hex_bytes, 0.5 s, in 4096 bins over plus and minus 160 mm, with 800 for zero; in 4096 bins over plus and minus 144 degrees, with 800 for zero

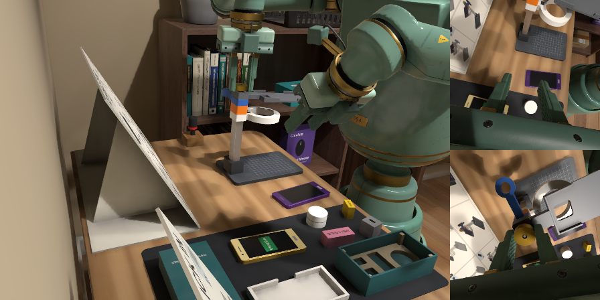R 47 215 805, -2 100 -1, 97 2 23, 28. L 148 227 614, -28 76 58, 91 2 42, 40. Base. Camera 432, 2 42 91, 100 -5 0

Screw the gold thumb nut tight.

7FD8047FB8058017F4A1C800800800800800800A2D800800800
